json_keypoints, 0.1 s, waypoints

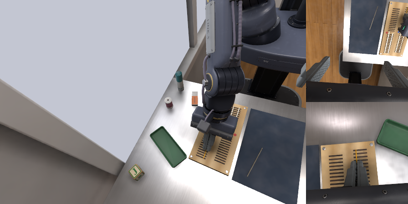R 596 -173 28, 42 0 -91, 0 -100 0, 1. L 475 26 249, 0 0 -100, 0 -100 0, 110. Camera 772 -131 556, -40 -43 -81, -46 86 -23
{"right": {"points": [545.5, -172.8, 137.1, 595.8, -162.5, 28.1, 595.8, -183.7, 28.1]}, "left": {"points": [475.1, 25.6, 368.8, 474.9, -39.3, 248.8, 474.8, 90.7, 248.9]}}

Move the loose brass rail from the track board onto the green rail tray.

{"right": {"points": [555.8, -174.1, 136.9, 606.5, -163.4, 28.2, 606.5, -183.7, 28.1]}, "left": {"points": [474.9, 25.5, 368.9, 474.8, -39.4, 248.9, 474.8, 90.6, 249.0]}}
